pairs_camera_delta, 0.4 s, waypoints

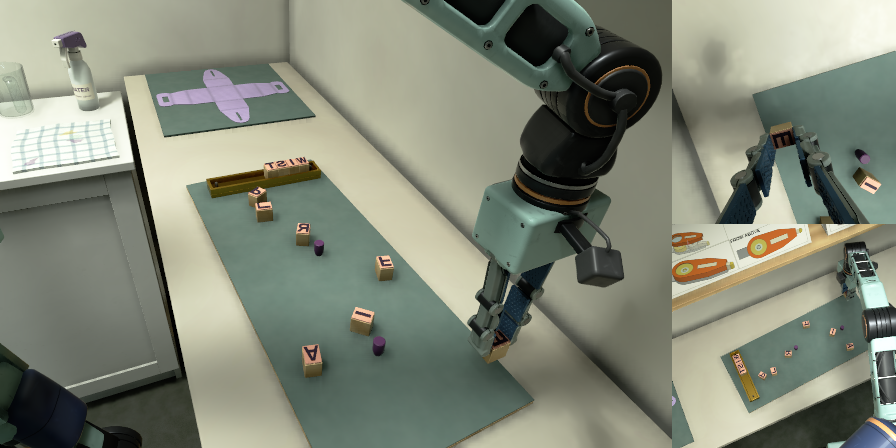R 176 117 517, -5 80 60, -90 23 -38, 25. Base. Camera 476, 5 -80 -60

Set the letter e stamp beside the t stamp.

position x=-95 y=-94 z=+78 rotation rx=+1.3 ry=-21.4 rz=-15.6 grip=-25 | base forward=+0 left=+0 turn_left=+0.0
